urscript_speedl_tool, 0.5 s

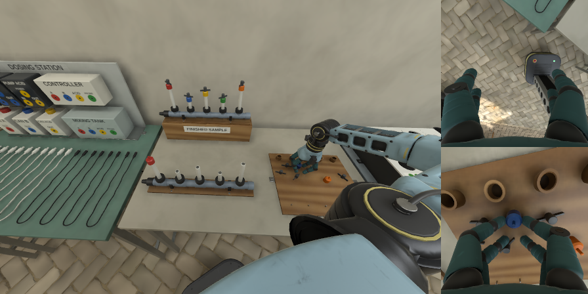R 360 559 395, 0 100 0, 98 0 -21, 22, tips 18 -20 131, 19 19 131, -19 17 130, -19 -17 130. L -463 319 -23, 0 100 0, 87 0 49, 112, tips 19 66 131, 19 -66 131, -19 -66 131, -19 66 131. Base. Head -29 47. Camera 1388, 0 73 68, 100 0 0

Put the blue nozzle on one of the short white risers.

speedl(in_tool([0.000, 0.000, 0.000, 0.00, 0.00, 0.00]), a=5) # right
rq_move(248) # right
set_thumb([0.000, 0.042, -0.020]) # right
set_index([0.000, -0.061, -0.036]) # right
set_middle([0.000, -0.059, -0.034]) # right
set_ring([0.000, 0.060, -0.034]) # right
speedl(in_tool([0.000, 0.000, 0.000, 0.00, 0.00, 0.00]), a=5) # left
rq_move(0) # left
set_thumb([0.000, 0.000, 0.000]) # left
set_index([0.000, 0.000, 0.000]) # left
set_middle([0.000, 0.000, 0.000]) # left
set_ring([0.000, 0.000, 0.000]) # left
set_base([0.000, 0.000, 0.000])
set_head([0.00, 0.00])
